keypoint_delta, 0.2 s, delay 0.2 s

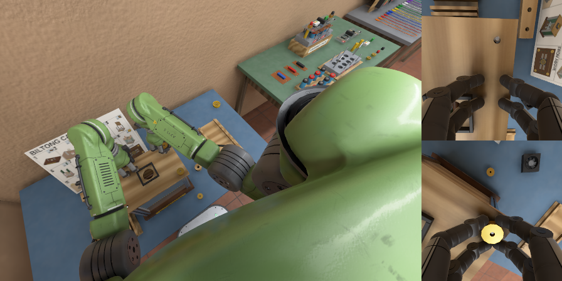R -201 640 320, 0 100 0, 34 0 94, 8, tips 19 -11 146, 18 12 146, -18 8 145, -18 -7 145. L -330 638 227, -1 100 1, -57 -2 82, 19, tips 18 18 146, 18 -18 147, -18 -18 147, -18 17 146. Base. Camera 1652, 0 88 48, 100 0 0

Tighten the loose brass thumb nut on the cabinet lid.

R498502502496500511507500485t500513495i500481492m500483491r500516493 L500515498490500513509500487t500500500i500484504m500499501r500500500 B500500500
